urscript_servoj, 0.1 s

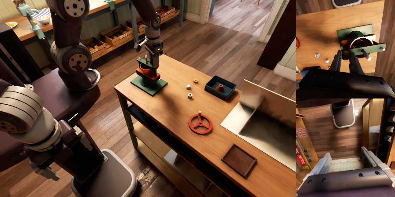R joints -38 -3 30 115 0 37 38, 286 -9 265, 0 0 -100, 0 100 0, 94. L joints 82 20 30 102 1 27 -15, 112 545 177, 1 1 -100, -93 38 0, 27. Torso joints 856. Base. Camera 579 22 693, -48 46 -75, 75 66 -7
servoj([-0.6686, -0.0489, 0.5286, 2.0125, 0.0004, 0.6503, 0.6681]) # right
rq_move(0) # right
servoj([1.4304, 0.3478, 0.5261, 1.7784, 0.0112, 0.4775, -0.2541]) # left
rq_move(182) # left
set_torso([0.856])
set_base([0.000, 0.000, 0.0000])

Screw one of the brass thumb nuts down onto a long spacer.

servoj([1.4286, 0.3460, 0.5305, 1.7798, 0.0014, 0.4701, -0.7591]) # left
rq_move(255) # left
set_base([0.000, 0.000, 0.0001])
